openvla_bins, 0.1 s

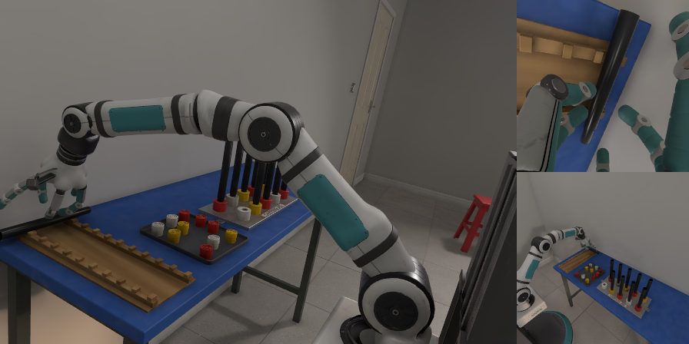R -491 80 894, -52 75 42, -30 -61 73, 75, tips 0 -26 146, 97 -32 140, 16 21 147, -50 68 147, -25 -8 147. Base. Camera 475, 17 -95 -26

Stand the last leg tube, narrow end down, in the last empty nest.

123 134 131 128 128 128 122 128 128 128 128 128 128 128 128 128 128 128 128 128 128 128 128 128 128
